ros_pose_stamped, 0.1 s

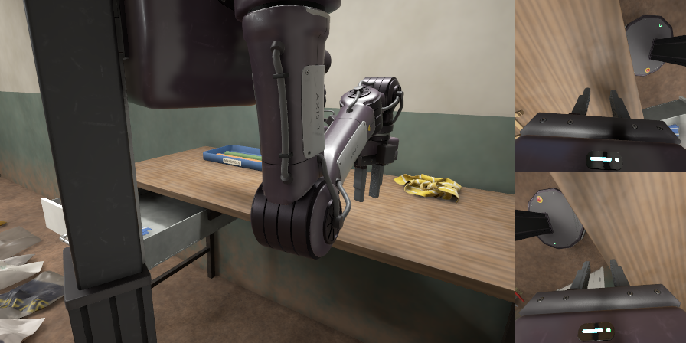R 397 -111 972, 0 0 -100, 100 -3 0, 37. L 405 100 971, 0 0 -100, -100 2 0, 36. Base. Camera -132 -503 1202, 51 81 -28, 85 -53 0
right_pose: {position: {x: 0.3972, y: -0.1114, z: 0.9722}, orientation: {x: -0.719, y: -0.695, z: 0.001, w: 0.001}}
right_gripper: {position: 0.0371}
left_pose: {position: {x: 0.4046, y: 0.0997, z: 0.9708}, orientation: {x: 0.699, y: -0.715, z: -0.002, w: 0.001}}
left_gripper: {position: 0.0363}
base: {forward: 0.0000, left: 0.0000, turn_left: 0.000}

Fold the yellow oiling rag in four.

right_pose: {position: {x: 0.3967, y: -0.1114, z: 0.9722}, orientation: {x: -0.719, y: -0.695, z: 0.002, w: 0.001}}
left_pose: {position: {x: 0.4044, y: 0.0998, z: 0.9711}, orientation: {x: 0.699, y: -0.715, z: -0.002, w: 0.002}}
base: {forward: 0.0383, left: -0.0084, turn_left: 0.018}
